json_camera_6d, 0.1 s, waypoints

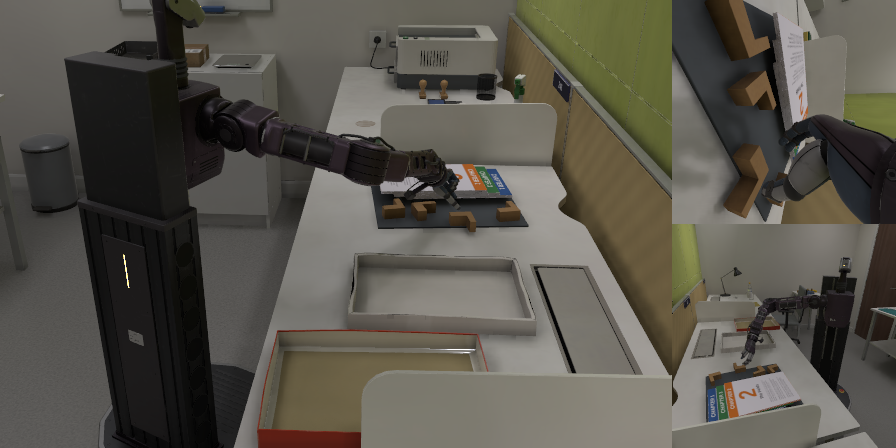R 308 -60 1870, 65 68 36, -6 -42 90, 50, tips 12 8 105, 20 71 105, 6 71 106, -8 34 56, -18 33 50. Base. Camera 812, -1 -91 -42
{"arm": {"position": [0.308, -0.060, 1.870], "rotation": [-0.762, 0.604, 0.234, -0.057, -0.422, 0.905], "gripper": 0.050, "thumb": [0.012, 0.008, 0.105], "index": [0.020, 0.071, 0.105], "middle": [0.006, 0.071, 0.106], "ring": [-0.008, 0.034, 0.056], "little": [-0.018, 0.033, 0.050]}, "base": [0.000, 0.000, 0.000]}

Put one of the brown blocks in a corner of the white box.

{"arm": {"position": [0.314, -0.035, 1.883], "rotation": [-0.767, 0.603, 0.222, -0.066, -0.418, 0.906], "gripper": 0.039, "thumb": [0.012, 0.014, 0.105], "index": [0.020, 0.066, 0.105], "middle": [0.006, 0.064, 0.106], "ring": [-0.008, 0.034, 0.056], "little": [-0.018, 0.033, 0.050]}, "base": [0.000, 0.000, 0.001]}
